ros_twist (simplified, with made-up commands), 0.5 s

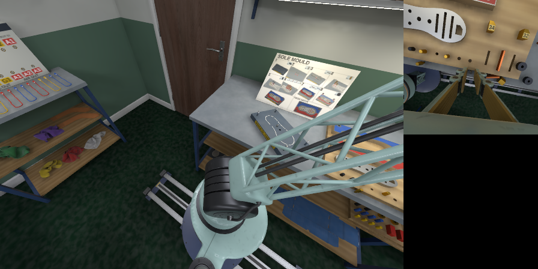R -582 -361 46, 0 0 -100, -100 -7 0, 23. Base. Camera 23 147 595, 36 -52 -77, -83 -56 0

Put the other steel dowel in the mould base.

twist: {linear: {x: 0.000, y: 0.000, z: -0.011}, angular: {x: 0.00, y: 0.00, z: 0.00}}
gripper: {position: 0.023}
cmd_vel: {linear: {x: 0.000, y: 0.000}, angular: {z: 0.000}}
